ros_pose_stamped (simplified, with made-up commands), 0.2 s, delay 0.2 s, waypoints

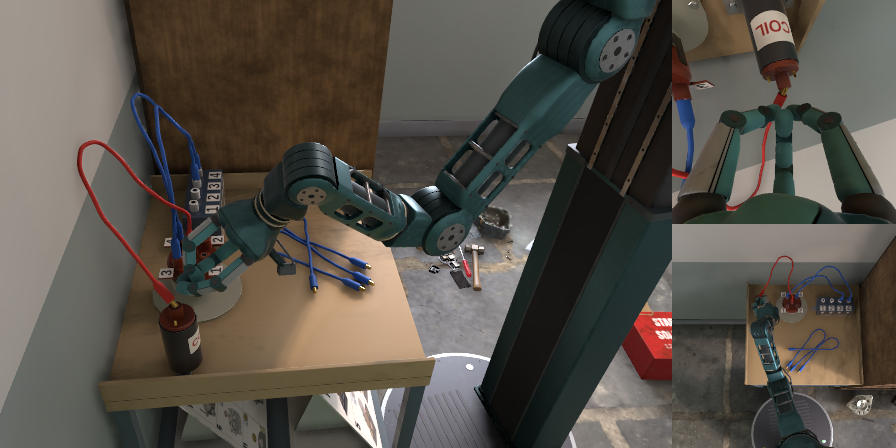R 680 48 161, 84 14 -52, 27 73 63, 7, tips 0 -12 152, 9 5 153, 12 -7 130. Base. Camera 659 632 705, -26 -74 -62, -96 29 5
pose: {position: {x: 0.6801, y: 0.0483, z: 0.1606}, orientation: {x: 0.286, y: 0.825, z: 0.234, w: 0.428}}
gripper: {position: 0.0071}
thumb: {thumb_x: 0.0000, thumb_y: -0.0120, thumb_z: 0.1522}
index: {index_x: 0.0088, index_y: 0.0051, index_z: 0.1526}
middle: {middle_x: 0.0115, middle_y: -0.0067, middle_z: 0.1301}
base: {forward: 0.0000, left: 0.0000, turn_left: 0.000}

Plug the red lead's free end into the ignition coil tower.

pose: {position: {x: 0.6901, y: 0.0328, z: 0.1606}, orientation: {x: 0.346, y: 0.821, z: 0.362, w: 0.274}}
gripper: {position: 0.0061}
thumb: {thumb_x: 0.0000, thumb_y: -0.0115, thumb_z: 0.1520}
index: {index_x: 0.0082, index_y: 0.0046, index_z: 0.1524}
middle: {middle_x: 0.0114, middle_y: -0.0067, middle_z: 0.1302}
